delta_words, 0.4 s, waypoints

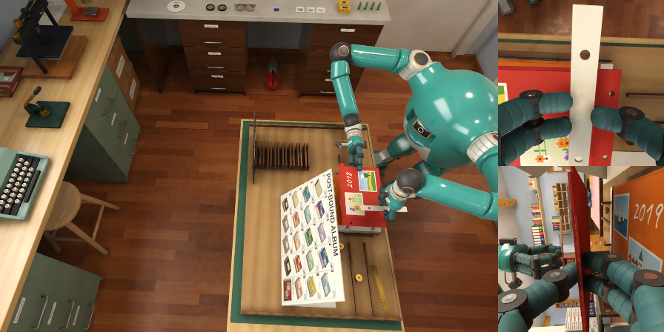R 446 1089 577, -5 1 -100, 1 100 1, 0, tips 0 -8 145, 12 8 146, -12 8 146. L 494 1046 392, 7 100 0, -6 0 -100, 14, tips 0 16 130, 12 -15 131, -12 -15 131. Base. Camera 2002, 0 88 48, 100 0 0

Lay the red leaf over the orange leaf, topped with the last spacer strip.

R left 3 down 20 tipright 1t500523485i500480490m500480490 L right 0 close 14t500496498i500502499m500502499 B500500500
